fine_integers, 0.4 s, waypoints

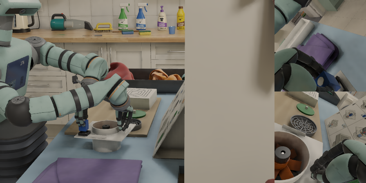R 587 -168 887, -23 11 -97, 41 91 1, 0, tips 12 37 104, 19 44 105, 4 43 105. L 460 -197 910, 0 -1 -100, 7 100 -1, 21, tips 13 -22 104, 17 -55 105, 3 -56 105. Base. Camera 953 -1605 1400, -20 95 -25, 98 20 -2
58665,-16793,88715,-6057,-28239,-869,0,1206,3716,10395,1900,4367,10525,380,4317,10524,45992,-19710,90979,1086,31366,-192,2084,1265,-2221,10433,1719,-5530,10537,297,-5600,10485,0,0,0

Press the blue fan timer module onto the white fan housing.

58652,-16772,87621,-6067,-28198,-810,22,1247,3960,10315,1848,4113,10434,388,4210,10483,46022,-19540,90068,886,31375,-381,590,1361,-3818,10033,1684,-4346,10152,327,-5045,10294,-3,6,2
